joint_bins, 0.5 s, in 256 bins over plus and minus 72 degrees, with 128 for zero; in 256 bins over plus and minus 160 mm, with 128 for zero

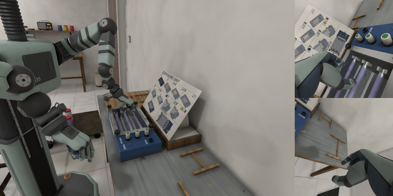R joints 134 55 38 135 50 27 -22, 440 -246 1012, 0 0 -100, 100 0 0, 23, tips 13 15 105, 13 64 106, 6 37 63, -8 34 55. L joints 122 10 29 125 44 33 24, 459 160 937, 0 1 -100, -98 -21 -1, 26, tips 13 -13 104, 13 -67 106, 5 -37 62, -8 -34 55. Torso joints 808. Base. Camera 684 -552 1376, -15 90 -42, 98 18 4

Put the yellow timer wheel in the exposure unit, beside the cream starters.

128 128 128 128 128 128 128 73 128 128 128 128 128 128 128 128 128 128 128 128 144 178 94 138 90 138 56 83 128 128 128 128 128 128 128 128 128 128 128 128 127 128 128 128
